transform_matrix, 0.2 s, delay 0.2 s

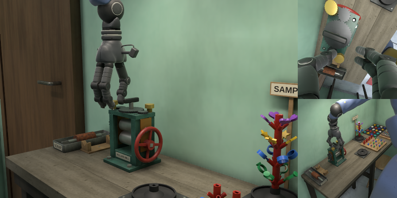R 652 27 1021, 1 1 -100, -88 -48 -1, 47, tips 0 -39 178, 15 30 178, -15 31 178. Camera 226 -844 1172, 53 83 -15, 84 -54 -1
matrix: 0.476 -0.880 0.007 0.652 -0.880 -0.476 0.010 0.027 -0.005 -0.011 -1.000 1.021; gripper: 0.047; thumb: 0.000 -0.039 0.178; index: 0.015 0.030 0.178; middle: -0.015 0.031 0.178

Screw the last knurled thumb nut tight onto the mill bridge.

matrix: 0.471 -0.882 0.003 0.626 -0.882 -0.471 0.006 0.021 -0.004 -0.006 -1.000 1.020; gripper: 0.034; thumb: 0.000 -0.026 0.176; index: 0.015 0.031 0.178
